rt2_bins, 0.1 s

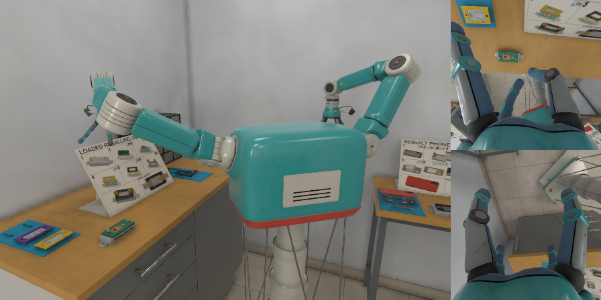R 318 -345 263, 0 0 -100, 0 100 0, 126, tips 0 -73 123, 72 0 123, 0 72 123, -72 0 123. L 219 622 311, -1 0 -100, 98 19 -1, 15, tips 0 14 124, 97 0 108, 0 -14 123, -96 0 109. Base. Camera -834 432 536, 94 -21 -26, -23 -97 -2

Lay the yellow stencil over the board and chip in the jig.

0 128 128 128 128 128 128 0 128 128 128 128 128 128 128 128 128 128 128 128 123 136 120 128 128 133 171 128 135 128 128 128 128 128 121 128 128 128 128 128 128 128
